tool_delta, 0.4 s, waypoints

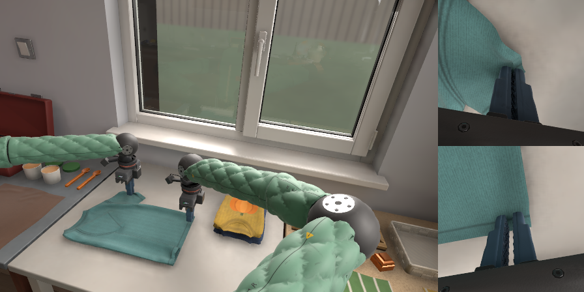R -55 668 732, 0 100 0, 20 0 98, 7. L -305 671 862, 0 100 0, 20 0 98, 3. Base. Camera 686, 3 46 89, 100 -7 0

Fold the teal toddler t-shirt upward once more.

R499502483500500500531 L500500501500500500503
